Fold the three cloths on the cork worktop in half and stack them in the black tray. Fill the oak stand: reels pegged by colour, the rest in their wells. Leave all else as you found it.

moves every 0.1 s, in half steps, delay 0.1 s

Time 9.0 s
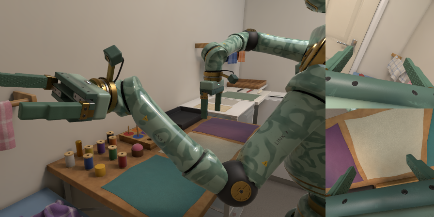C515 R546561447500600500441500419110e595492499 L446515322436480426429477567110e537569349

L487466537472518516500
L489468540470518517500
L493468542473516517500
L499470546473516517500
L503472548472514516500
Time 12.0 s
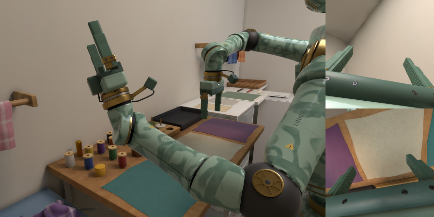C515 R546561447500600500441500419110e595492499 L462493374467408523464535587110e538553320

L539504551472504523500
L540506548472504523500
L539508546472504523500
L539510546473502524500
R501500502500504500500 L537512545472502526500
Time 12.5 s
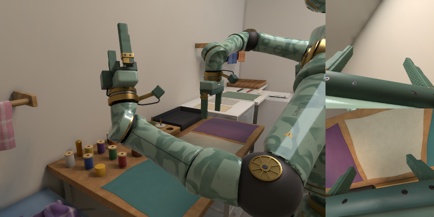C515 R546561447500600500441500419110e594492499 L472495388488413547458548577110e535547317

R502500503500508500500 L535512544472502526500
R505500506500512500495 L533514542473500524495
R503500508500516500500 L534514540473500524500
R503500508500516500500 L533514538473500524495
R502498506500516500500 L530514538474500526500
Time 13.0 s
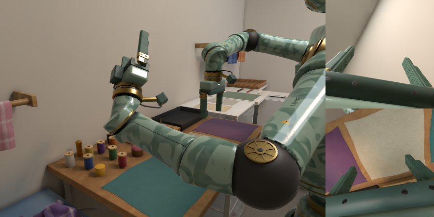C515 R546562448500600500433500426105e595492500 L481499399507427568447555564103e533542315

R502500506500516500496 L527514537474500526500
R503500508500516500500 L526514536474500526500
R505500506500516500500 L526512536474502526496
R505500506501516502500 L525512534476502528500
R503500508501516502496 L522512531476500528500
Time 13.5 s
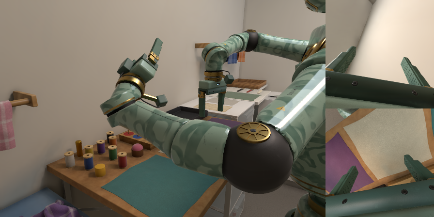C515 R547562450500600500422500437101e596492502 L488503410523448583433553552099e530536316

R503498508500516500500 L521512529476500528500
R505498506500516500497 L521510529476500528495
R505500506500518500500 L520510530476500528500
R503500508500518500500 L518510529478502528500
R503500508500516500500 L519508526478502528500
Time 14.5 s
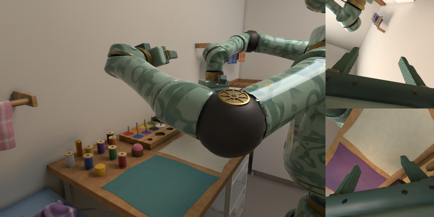C515 R548562454500600500406500466087e598493505 L499509426539504592412530536087e523526321

R503498508500518500500 L521510522478504528500
R503500508500518500495 L521510522478504528495
R504500509500518500500 L520514520477506526500
R504500509500518500500 L519516519477506526500
R503498508500518500500 L519516519476506528500
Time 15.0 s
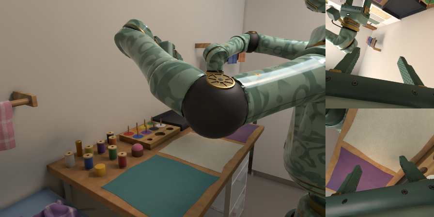C515 R549562457500600500402500483082e600493507 L504513432538533586408514536082e518521326

R503498508500518500495 L519518516476506528495
R503500508501518502500 L519522513476506525500
R504500509501520502500 L518524511476506525500
R504500509500520500500 L517526510474508526500
R505500506500520500495 L519530509473508524495
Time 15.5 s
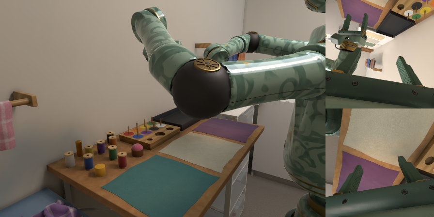C515 R549562459500600500400500501077e601494509 L509519436531560573408499540077e515516333

R503500508500520500500 L516536505472508523500
R504498509500520500497 L516538501474506522497
R504498509500520500500 L515540497474506522500
R504500509500522500497 L514546492471508521497
R504500509500522500500 L511550487470508520500
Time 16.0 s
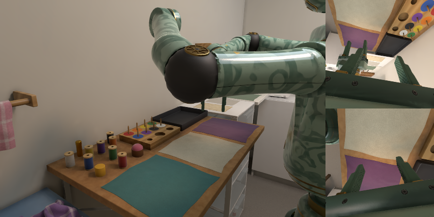C515 R550562461500600500402500521066e602494511 L513529436521582553412491548066e512511340

R503500508500520500500 L508550484471506518500
R504500505500512500500 L506530488484504512500
hold
hold
hold
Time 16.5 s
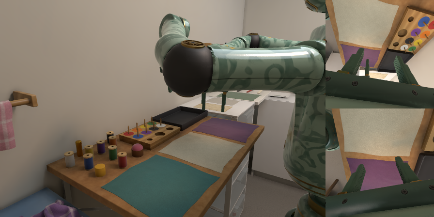C515 R551562463500600500405500532066e604495512 L514538434513591538416490553066e511509344

R502500503500512500496 L501528487485500506497
R503500508500522500493 L502558472472502513493
R504500509500526500500 L503570460466504515500
R504498509500526500497 L505570452467506512497
R504498509500524500500 L504564448470506510500
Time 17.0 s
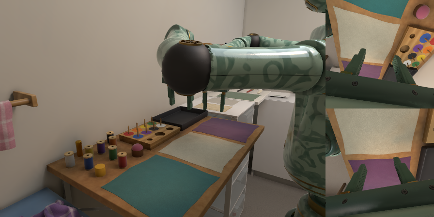C515 R551563464500600500412500547056e604496513 L514550427506598519417494556056e511509345

R504500509501520502500 L502556449474504509500
R503500508503516500500 L502542459480502507500
R501500504502510499500 L503530470485502503500
R500498500500504500500 L503514483
L501504494
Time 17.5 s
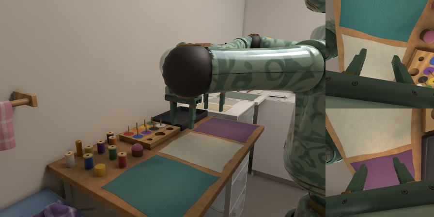C515 R552563466500600501420500559056e605496514 L515562417500600500420500559056e511510344

hold
hold
R500512497 L509510509
R501528494 L516524515
R500542493 L523540521
R500550490 L525550524
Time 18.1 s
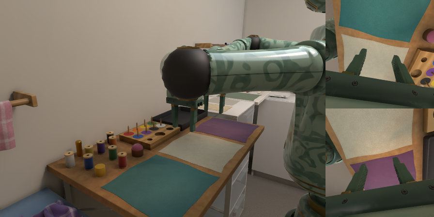C515 R552565466500600501420500560056e605498514 L516565418500600500419500559056e511511346

R500556490 L523556521
R501558494498500501500e494546499 L519556516e499524523
R502558496 L517558513
R503558498 L511558509
R503556498500500500500 L507554507
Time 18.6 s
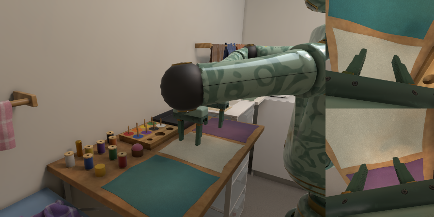C515 R552581464500600500420500560056e603508514 L522581423500600499419500559056e510519352

R502548499 L505546504
R500536500 L503536500
R503526500 L503524500
R502512499 L503512500
hold
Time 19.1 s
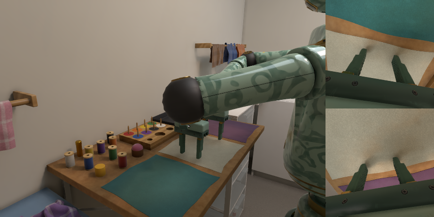C515 R552593464500600500420500560056e602516512 L523593424500600499419500559056e511525354

hold
hold
L500498500
hold
L498498501
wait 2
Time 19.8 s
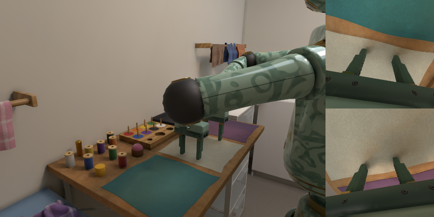C515 R552593464500600500420500560056e602516512 L523593424500600500419500559056e511526354

hold
L500500500
R500502500 L500502500
R500504500 L502504499
R502504499 L502506499
R502504499 L502506499
R502504499 L500504500
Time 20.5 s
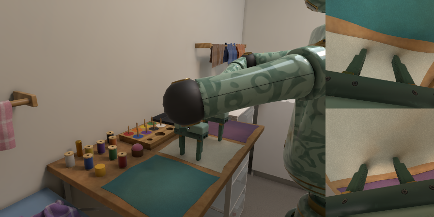C515 R552594464500600500420500560056e602516512 L523594424500600500420500559056e511526354

R503506500 L500504500
R503506500 L502504499
R502506499500500500493 L502504499500500500493
hold
R501506502
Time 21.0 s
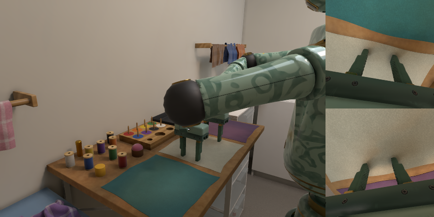C515 R552595463500600500420500560049e602517512 L523595424500600499419500559049e511527354

L500506500
R501504502500500500494 L500506500500500500494
L500504500
hold
R500506500
R500506500500500500494 L498504501501500502495
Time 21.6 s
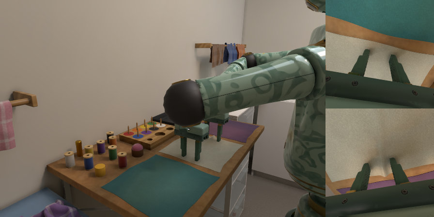C515 R552595463500600499420500560044e602517512 L523595424500600499419501559044e511527355

hold
R501504502 L498506501
hold
R500506503500500500494 L498504501500500500493
hold
hold
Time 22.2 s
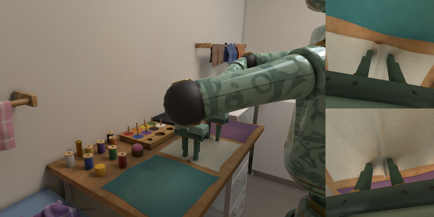C515 R552595463500600499420500560033e602517512 L523595424500600499419501559033e511527355

hold
R501504502502500499495 L498506501503500500495
hold
R500506500500500500500 L500504500500500500500
hold
R501506502500500500493 L498506501500500500494
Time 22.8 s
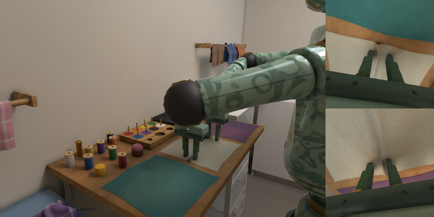C515 R552595463500600500420500560028e602517512 L523595424500600499419501559028e511527354

hold
hold
R500504500 L499504498
R500504500500500500495 L499504498501500502494
R501506502
L500506500500500500500
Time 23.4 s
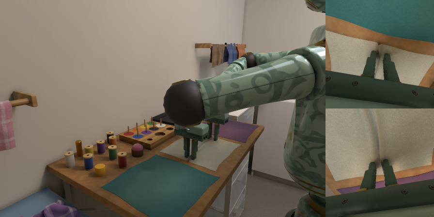C515 R552595463500600500420500560017e602517512 L523595424500600499419500559017e511527354

hold
R501504502500500500494 L500506500500500500494
hold
R500506500 L500504500
hold
R500506500500500500496 L498504501500500500497
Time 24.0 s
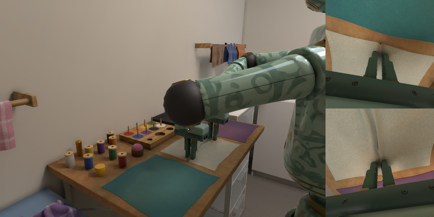C515 R552595463500600500420500560012e602517512 L523595424500600499419500559011e511527354

hold
L500506500
R503504500
R503506500499500498495 L498504501502500499495
hold
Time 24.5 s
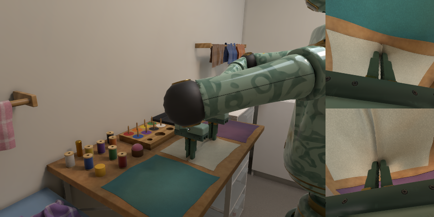C515 R552595464499600500420500560002e602517512 L523595424500600499419500559002e511527355

hold
hold
L499506498
hold
hold
L498504501
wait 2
R502506499500500500510 L500504500501500502510
R502506499500500500508 L499504498501500502508
L499504498500500500500
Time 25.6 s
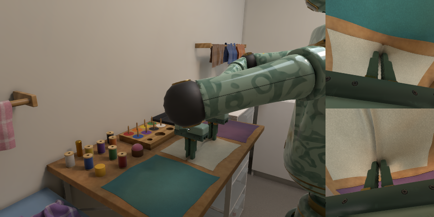C515 R552595464499600500420500560011e602517512 L523595424500600500419500559012e511527354

R503506500499500498497 L500504500500500500497
hold
R503506500502500499504 L500504500500500500505
hold
hold
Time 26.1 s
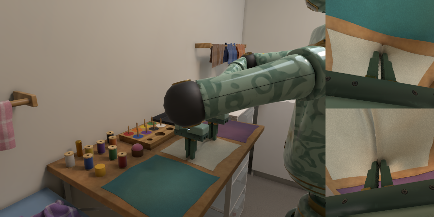C515 R552595464500600500420500560008e602517512 L523595424500600500419500559010e511527354

R502506499500500500511 L500506500500500500509
hold
hold
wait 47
R502506499499500498509 L502506499500500500509
hold
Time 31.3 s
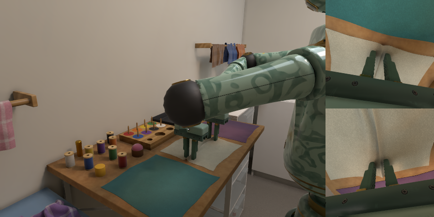C515 R552595464500600500420500560018e602517512 L523595424500600500419500559019e511527354

hold
hold
R503506500500500500510 L503504498499500498509
L503506498
hold
hold
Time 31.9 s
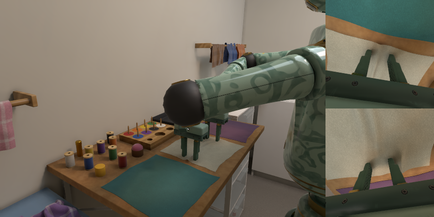C515 R552595464500600500420500560036e602517512 L522595425500600499419500559036e511527355

R503506500500500500510 L502506496500500500510
hold
hold
hold
R503508498500500500509 L503506498500500500510
hold
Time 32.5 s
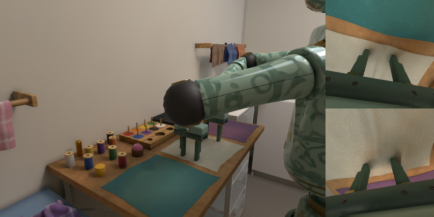C515 R552595464500600500420500560046e602517512 L522595425500600500419500559046e511527355

R503506498
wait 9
R503498498 L502500496
R505492496 L502494496
R508492494500500500500 L502492499499500498500
R513494491
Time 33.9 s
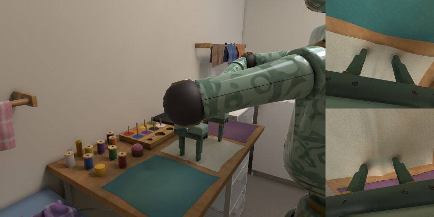C515 R552594463500600500420500560055e602516512 L522595424500600499420500559056e511526354

R511500495 L501500502
R503506498 L500504500
L500504500
hold
L502500499
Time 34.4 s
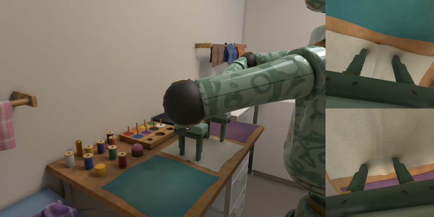C515 R554594462500600500420500560055e602516512 L522595424501600499420501559056e511526355

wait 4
L502502499
hold
hold
hold
R503502500 L500502500
R503506500 L502504499
R500508500 L502506499
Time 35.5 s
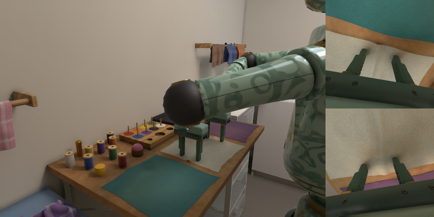C515 R554594462500600500420500560055e602517513 L523595424500600499420501559056e511527355

R500510500 L502508499499500498497
L502508499499500498496
hold
R500508500 L502508499500500497503
hold
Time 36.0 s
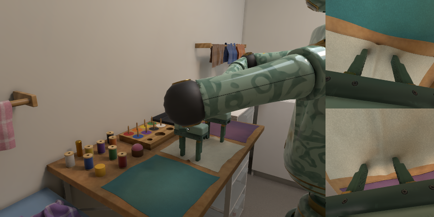C515 R554595462500600500420500560055e602517512 L523595424500600499420501559052e511527355

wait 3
L500508500500500500500
R500506500
hold
R500508500
R500508500499500498495 L500506500500500500495
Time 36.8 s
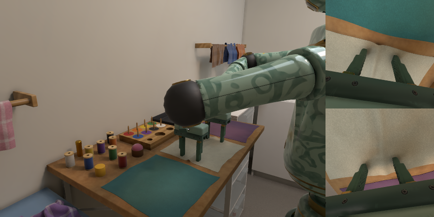C515 R554595462500600500420500560055e602517512 L523595424500600499420501559055e511527355

hold
L500508500
hold
R502508499500500500495 L500508500500500500495
hold
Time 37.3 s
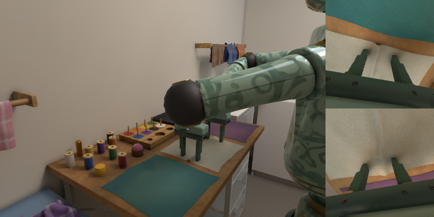C515 R554595462500600500420500560046e602517512 L523595424500600499419501559046e511527355

hold
hold
R502508499499500498495 L499508498502500499495
hold
hold
hold
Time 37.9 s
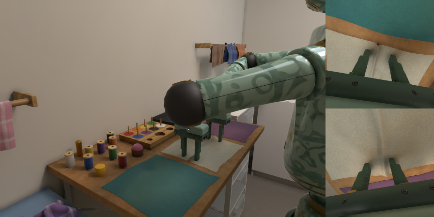C515 R554595462500600500420500560041e602517512 L523595424501600500419501559042e511527354

R502508499500498500495 L500508500500500500494
hold
hold
hold
R502508499499500498495 L499508498500500500495
hold
